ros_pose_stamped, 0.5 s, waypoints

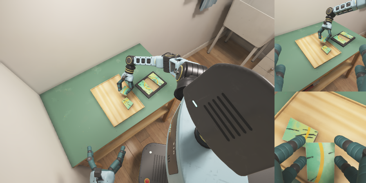R 407 -408 78, 17 65 -74, 97 -25 1, 42, tips 19 -29 131, 19 29 131, -19 31 132, -19 -30 131. L 353 53 388, 17 -92 -34, -98 -17 0, 112, tips 19 66 131, 19 -66 131, -19 -66 131, -19 66 131. Base. Camera 212 131 1047, 9 -49 -87, -99 -17 -1
right_pose: {position: {x: 0.4067, y: -0.4078, z: 0.0779}, orientation: {x: -0.737, y: -0.573, z: -0.285, w: 0.218}}
right_gripper: {position: 0.0419}
right_thumb: {thumb_x: 0.0186, thumb_y: -0.0294, thumb_z: 0.1313}
right_index: {index_x: 0.0186, index_y: 0.0287, index_z: 0.1314}
right_middle: {middle_x: -0.0186, middle_y: 0.0305, middle_z: 0.1316}
right_ring: {ring_x: -0.0186, ring_y: -0.0299, ring_z: 0.1312}
left_pose: {position: {x: 0.3533, y: 0.0527, z: 0.3885}, orientation: {x: 0.627, y: -0.527, z: 0.440, w: 0.367}}
left_gripper: {position: 0.1117}
left_thumb: {thumb_x: 0.0186, thumb_y: 0.0661, thumb_z: 0.1310}
left_index: {index_x: 0.0186, index_y: -0.0661, index_z: 0.1310}
left_middle: {middle_x: -0.0186, middle_y: -0.0661, middle_z: 0.1310}
left_ring: {ring_x: -0.0186, ring_y: 0.0661, ring_z: 0.1310}
base: {forward: 0.0000, left: 0.0000, turn_left: 0.000}

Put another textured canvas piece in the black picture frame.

right_pose: {position: {x: 0.3700, y: -0.4226, z: 0.0864}, orientation: {x: -0.596, y: -0.717, z: -0.230, w: 0.278}}
right_gripper: {position: 0.0423}
right_thumb: {thumb_x: 0.0186, thumb_y: -0.0295, thumb_z: 0.1314}
right_index: {index_x: 0.0186, index_y: 0.0285, index_z: 0.1310}
right_middle: {middle_x: -0.0186, middle_y: 0.0255, middle_z: 0.1307}
right_ring: {ring_x: -0.0186, ring_y: -0.0264, ring_z: 0.1306}
left_pose: {position: {x: 0.3531, y: 0.0529, z: 0.3885}, orientation: {x: 0.627, y: -0.527, z: 0.440, w: 0.368}}
left_index: {index_x: 0.0186, index_y: -0.0662, index_z: 0.1310}
base: {forward: -0.0001, left: 0.0001, turn_left: 0.000}
